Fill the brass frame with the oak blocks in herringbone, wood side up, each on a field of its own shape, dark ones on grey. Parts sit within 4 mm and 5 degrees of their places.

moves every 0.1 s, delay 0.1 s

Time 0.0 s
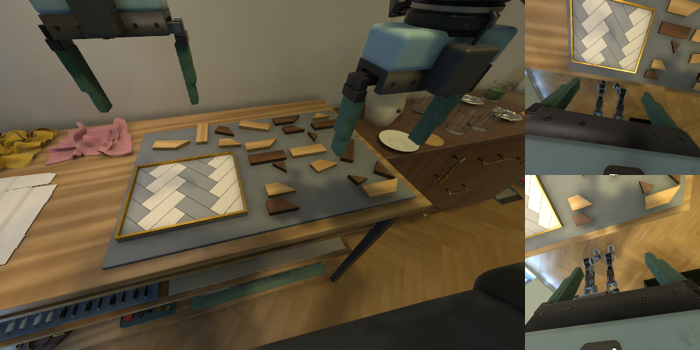C545 R541538303500600499598500520110e613504289 L461530316500600500598500519110e407494265 E489546

hold
R502501499500501500500 L497502497500499500500
R506504499500502500500 L492505492500498500500
R511507497500504500500 L485509485500496500500
R516511496500506500500 L479513479500494500500
R522514494500507500500 L471517472500492500500
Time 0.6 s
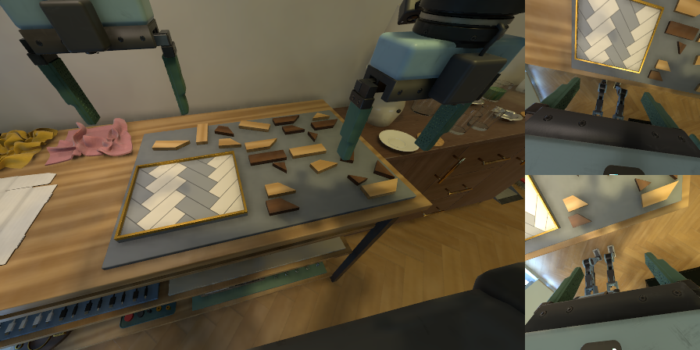C545 R545541302500600499599501514110e618507286 L455534309500600500597500525110e399496260 E489546

R526516493500509500500 L465520466500491500500e460509470
R528517493500510500500 L463522463500490500500e459511465
R529518493500510499500 L462523462499490500500e461515464
R529518493500510499500 L462523463499490500500e462523465
R529519493500510500500e522525480 L462523463499490500500e463531465
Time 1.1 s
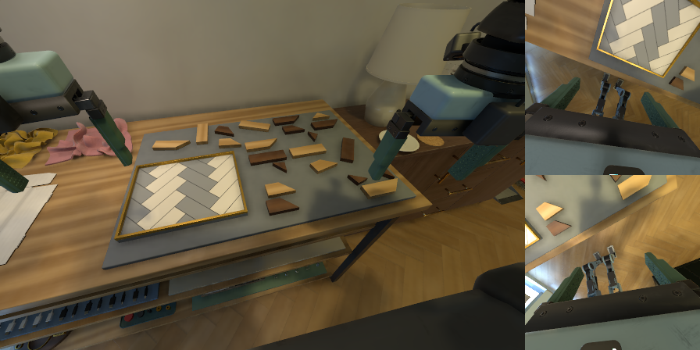C545 R560551298500600499600500497110e631517277 L435546290500600500591500543110e377504242 E489546

R528518493500510500500 L462523463499490500500
R528518493501510499500 L462523463499490500500
R529518492501510499500 L462523463500490500500
R529518492500510500500 L463523463500490500500
R529518493500510500500 L462523462499490501500
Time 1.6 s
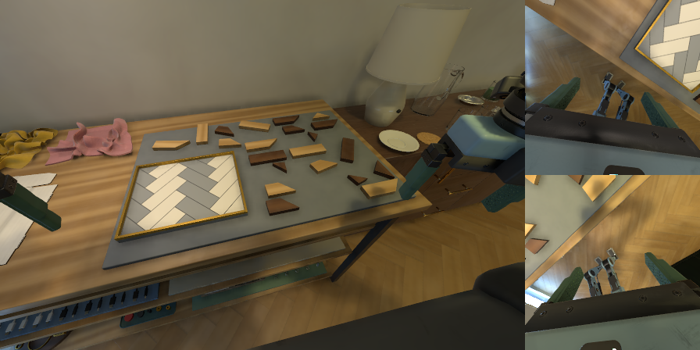C545 R576561294500600500597500478110e642531263 L414559269501600501581499559110e362522216 E489546

R529518493500510500500 L462523462499490501500
R526517493500509500500 L465521466499491500500
R523515494500508499500 L470518471500492500500
R518511496500506499500 L477514477500494500500
R512507498500504500500 L484510484499496501500
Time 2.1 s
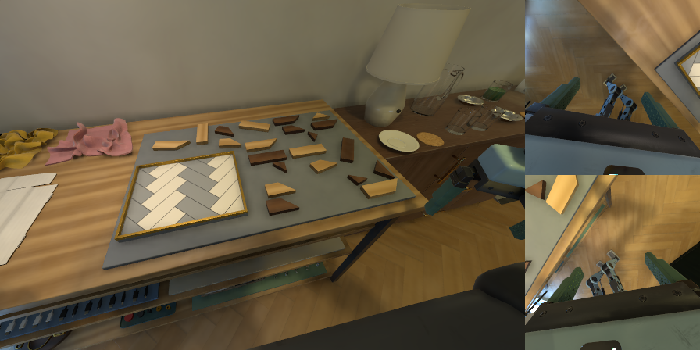C545 R589570291500600500593500463110e647541248 L398569252501600501570499571110e360540190 E489546

R507504499500502500500 L490505491499497501500
hold
hold
hold
B501499499
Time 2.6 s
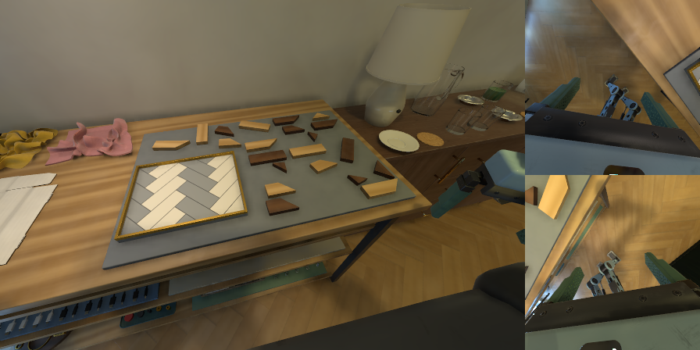C545 R591571291500600500592500461110e648542246 L395571250500600500568500573110e361542187 E489546

B503496495
B506491489
R501501501 L501500501 B509487483
B512483477
B514479473
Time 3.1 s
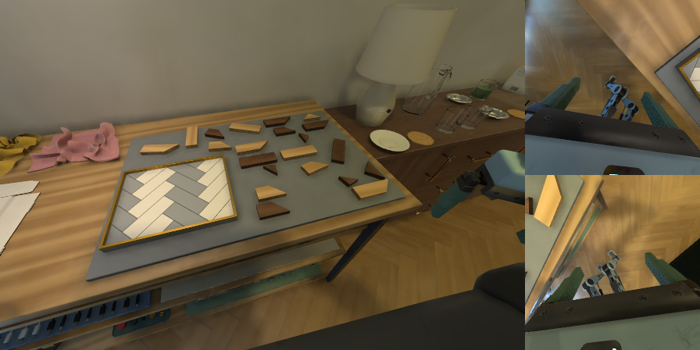C545 R591571291500600500592500461110e648542246 L395571250500600500568500573110e361542187 E489546

B516475469
B519472465
B521469461
B522466457
B523464455
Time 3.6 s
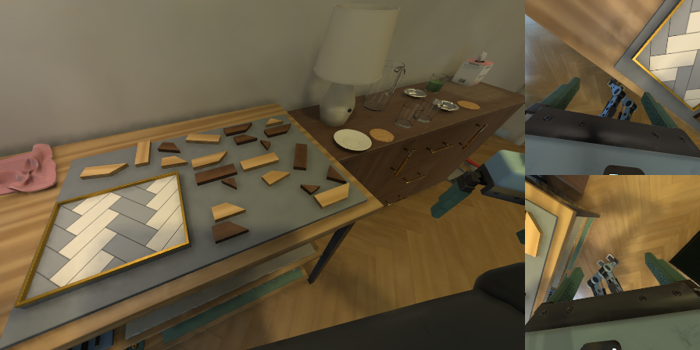C545 R591571291500600500592500461110e648542246 L395571250500600500568500573110e361542187 E489546

B524463453
L500500500 B524462451
B524462451
B525461451
B525461451
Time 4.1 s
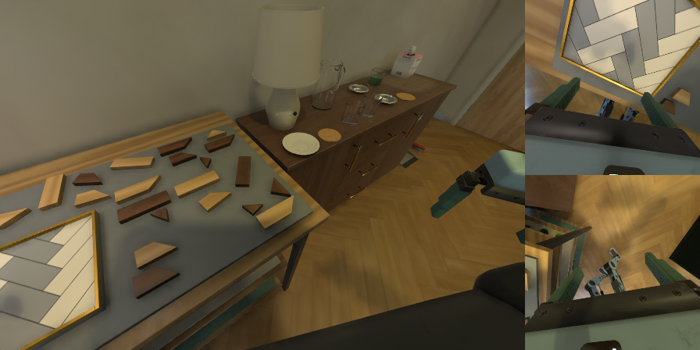C545 R591571291500600500592500461110e648542246 L395571250500600500568500573110e361542187 E489546

B525462452
B523464455
B522466458
B520469461
B519472463
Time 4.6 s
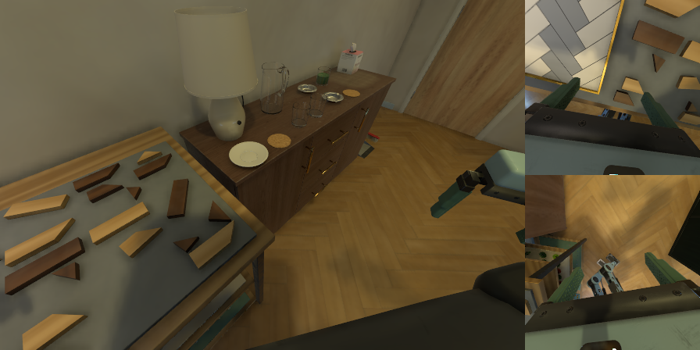C545 R591571291500600500592500461110e648542246 L395571250500600500568500573110e361542187 E489546

B517475468
B514478472
B512482477
B509487482
B507491488
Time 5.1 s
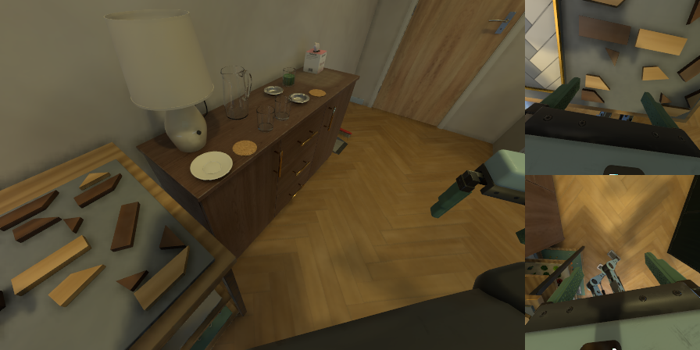C545 R591571291500600500592500461110e647542246 L395571250500600500568501573110e360542187 E489546

B504495494
hold
hold
hold
hold
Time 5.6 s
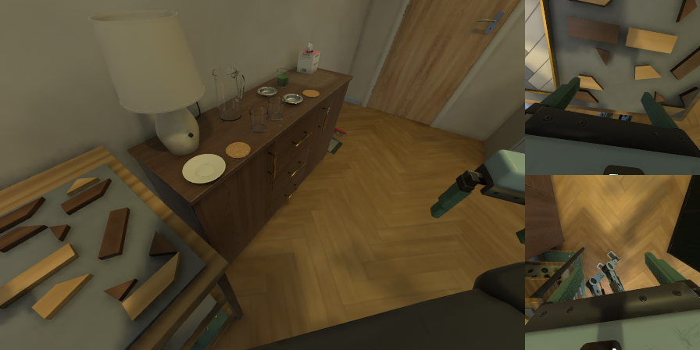C545 R591571291500600500592500461110e648542246 L395571250500600500568500573110e361542187 E489546

hold
E501500
E514497
E539491
E572484
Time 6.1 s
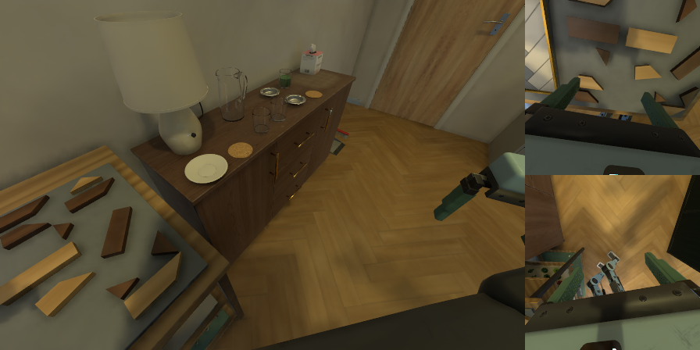C544 R594571286500600500590500456110e648542238 L396571255500600500572500569110e358543194 E492546

E605478
E630472
E644469
E646469
E635471
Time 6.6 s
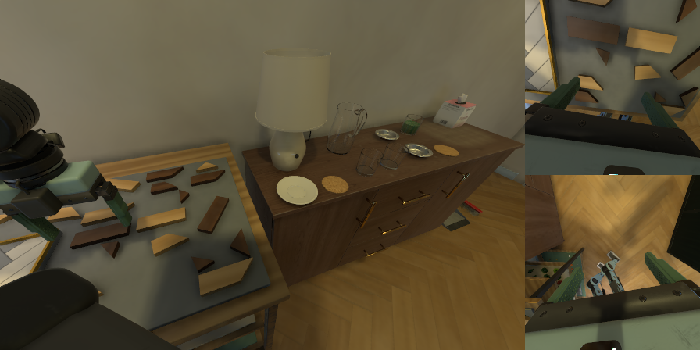C536 R608574214500600500543500410110e621545143 L434574313500600500600500509110e367546289 E530537

E612476
E581482
E547490
hold
hold
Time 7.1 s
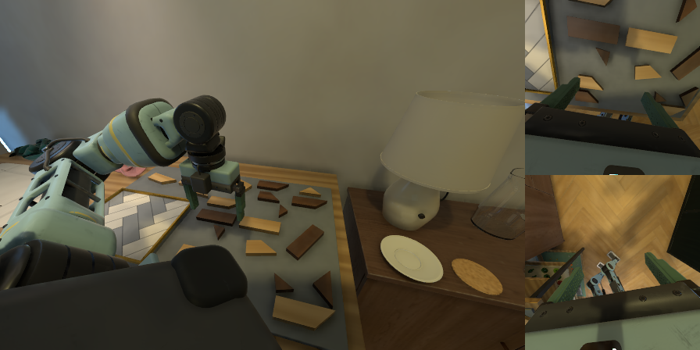C531 R592576170500600500502500400110e575547100 L475576333500600500594500467110e404547338 E555532

hold
hold
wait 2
L506500504500499500460
L513501510500499500460
L523506516500498500460
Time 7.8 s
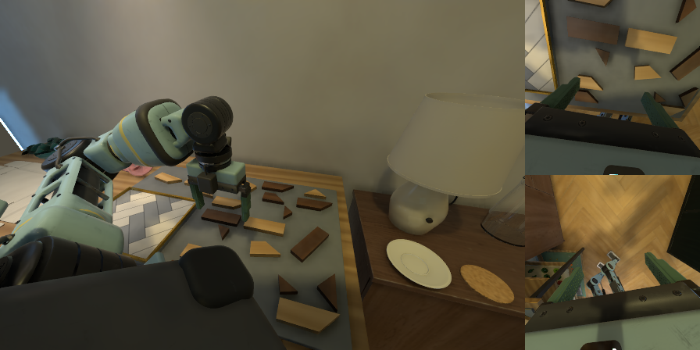C531 R592576170500600500501500400110e574547100 L478576334500600500594500467102e407546341 E555532

L531513522500497500460
L539523528500496500461
L545531532500496500500
L548533534501495500500
L547530533501495499500
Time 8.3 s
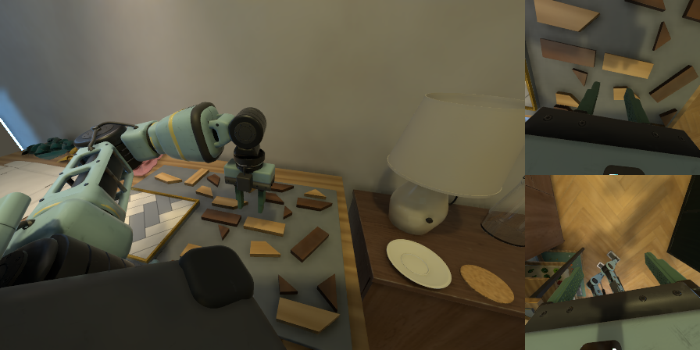C531 R592576170500600500501500400110e574547100 L497587348499600499596501473041e424540350 E555532

L542521530501496499500
L536512526501497499500
L529505520501497499500
L521501515
L513499509
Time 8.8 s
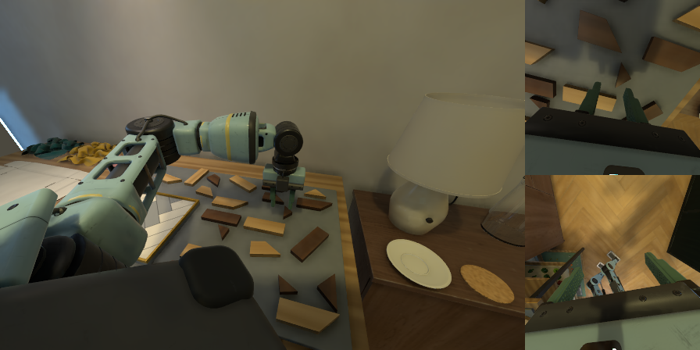C531 R592576170500600500501500400110e573547100 L517595362500600500598500480041e442539354 E555532

L507499505
L503500503500499500500
hold
L501500500
hold
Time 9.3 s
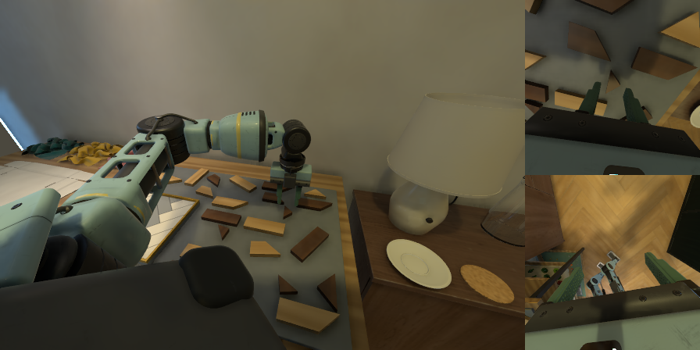C531 R592576170500600500501500400110e574547100 L520595364500600500598500481041e444539354 E555532

hold
hold
L501503498
L502507497
L503510497501499499500e501498501
L502512498e502499500
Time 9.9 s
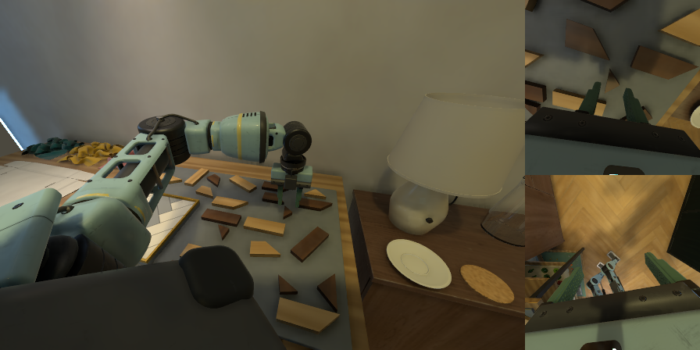C531 R592576170500600500501500400110e574547100 L521597363500600500598500481041e445539354 E555532

L501514499500500500500
L500516500
L500511500
L500506500
L500502500
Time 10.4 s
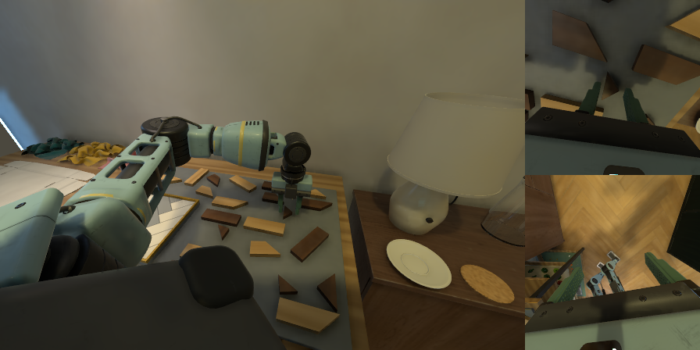C531 R592576170500600500501500400110e574547100 L521603363500600500598500482041e445540354 E555532

hold
L500500500500500500460
hold
hold
hold
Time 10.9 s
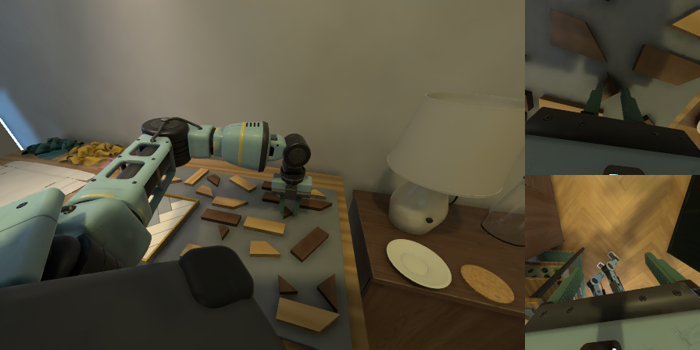C531 R592576170500600500501500400110e574547100 L521604363500600500598500482027e445540354 E555532

hold
hold
L500492500
L499484500
L492478501500504500500
L483478502500508500500
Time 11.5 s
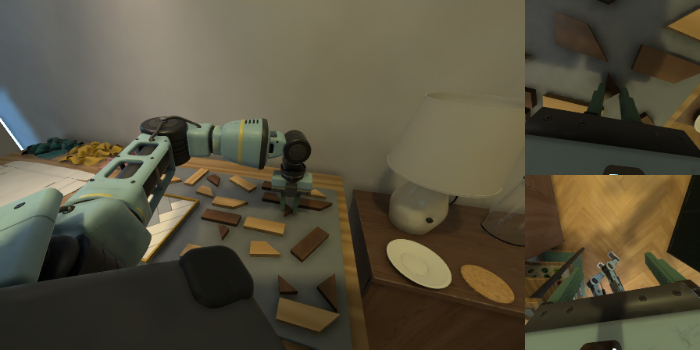C531 R592576170500600500501500400110e573547100 L520599363500600500598500481026e443539354 E555532

L470484504500514500500
L459491506499519500500
L449497507499524501500
L441500508500528501500
L437500509500530501500
